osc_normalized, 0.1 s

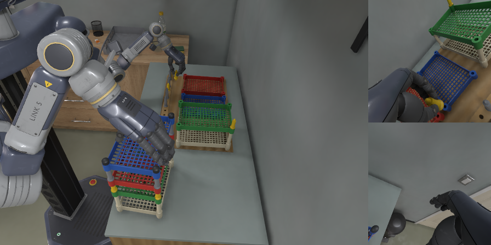R 561 -208 524, 0 0 -100, 100 0 0, 96, tips 15 -12 123, 21 106 124, 4 106 125, -13 107 122, -28 104 102. L 384 545 194, 0 0 -100, -100 5 0, 7, tips 16 -35 124, 24 -57 125, 6 -58 125, -9 -40 58, -21 -40 52. Base. Camera 733 -520 945, -19 68 -71, 95 30 4

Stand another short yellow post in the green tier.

[0.000, 0.000, 0.000, 0.000, 0.000, 0.000, -1.00, 0.000, 0.000, 0.000, 0.000, 0.000, 0.000, 0.000, 0.000, 0.000, 0.000, 0.000, 0.000, 0.000, 0.000, 0.000, 0.141, -0.054, 0.039, 0.000, 0.002, 0.041, 1.00, 0.000, 0.000, 0.000, 0.000, 0.000, 0.000, 0.000, 0.000, 0.000, -0.003, -0.005, -0.006, 0.000, 0.000, 0.000, 0.000, 0.000, 0.000]
